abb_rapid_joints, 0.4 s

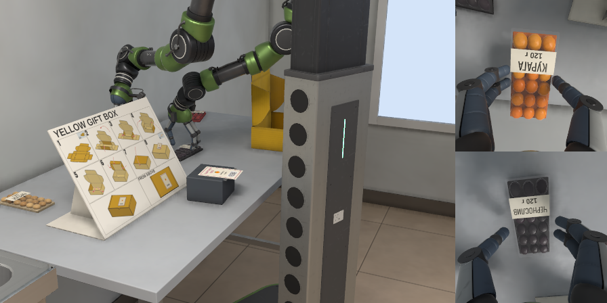R joints -45 13 55 -37 -39 -134, 463 74 44, 5 -13 -99, -95 -32 0, 74, tips 0 -45 146, 12 46 147, -12 45 147. L joints -1 15 69 -36 -100 -67, 520 280 130, 0 -1 -100, -41 91 0, 65, tips 0 42 145, 12 -40 147, -12 -40 147. Torso joints 822. Base. Camera -1047 1213 632, 71 -63 -31, -67 -74 0
T_ROB_R: MoveAbsJ [-44.7,13.4,54.8,-36.8,-39.1,-134.1], vmax, fine, tool0;
T_ROB_R: g_MoveTo 73.9;
T_ROB_R: Set_thumb [0.0,-45.4,145.5];
T_ROB_R: Set_index [11.5,46.3,147.0];
T_ROB_R: Set_middle [-11.5,44.9,146.6];
T_ROB_L: MoveAbsJ [-0.6,14.5,69.2,-36.2,-100.4,-66.5], vmax, fine, tool0;
T_ROB_L: g_MoveTo 64.8;
T_ROB_L: Set_thumb [0.0,41.9,145.3];
T_ROB_L: Set_index [11.5,-40.2,146.7];
T_ROB_L: Set_middle [-11.5,-39.9,146.6];
Set_torso [821.5];
Set_base [0.0,0.0,0.0];

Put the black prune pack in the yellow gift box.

T_ROB_R: MoveAbsJ [-44.8,16.5,45.1,-42.6,-33.8,-126.8], vmax, fine, tool0;
T_ROB_R: g_MoveTo 52.3;
T_ROB_R: Set_thumb [0.0,-40.8,145.5];
T_ROB_R: Set_index [11.5,39.0,147.0];
T_ROB_R: Set_middle [-11.5,42.7,146.6];
T_ROB_L: MoveAbsJ [-0.6,14.5,69.3,-36.2,-100.5,-66.6], vmax, fine, tool0;
T_ROB_L: g_MoveTo 50.3;
T_ROB_L: Set_thumb [0.0,28.1,143.5];
T_ROB_L: Set_index [11.5,-28.4,145.6];
T_ROB_L: Set_middle [-11.5,-27.7,145.3];
